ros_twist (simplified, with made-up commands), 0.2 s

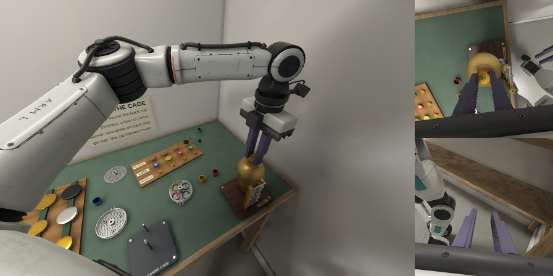R 243 -161 702, 13 88 -46, 99 -14 0, 30. L 481 11 1036, 0 0 -100, -65 -76 0, 24. Base. Camera 149 31 1361, 72 28 -64, 36 -93 0

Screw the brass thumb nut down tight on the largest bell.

right_twist: {linear: {x: 0.000, y: 0.000, z: 0.000}, angular: {x: 0.00, y: 0.00, z: 0.00}}
right_gripper: {position: 0.030}
left_twist: {linear: {x: 0.003, y: -0.002, z: 0.004}, angular: {x: 0.00, y: 0.01, z: -0.16}}
left_gripper: {position: 0.000}
cmd_vel: {linear: {x: 0.000, y: 0.000}, angular: {z: 0.00}}
